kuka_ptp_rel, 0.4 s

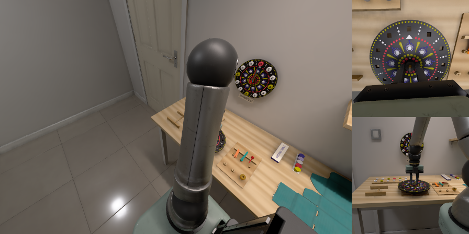R joints 47 19 -18 129 10 33 12, 212 -339 54, 0 0 -100, -100 -9 0, 27. Torso joints 459. Base. Camera -7 97 672, 53 -46 -72, -66 -76 0

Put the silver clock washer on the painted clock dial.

PTP_REL {A1 0.07, A2 0.12, A3 0.07, A4 0.03, A5 0.07, A6 -0.14, A7 -0.06}
GRIP(38.8)
